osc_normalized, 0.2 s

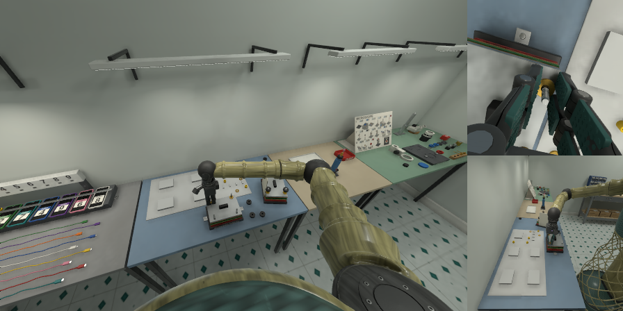R 653 -69 93, 0 3 -100, 100 -2 0, 19. Base. Camera 131 -28 829, 73 -25 -64, -32 -95 0

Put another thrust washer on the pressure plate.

[0.002, -0.001, -0.029, 0.000, 0.000, 0.000, 0.83, 0.000, 0.000, 0.000]
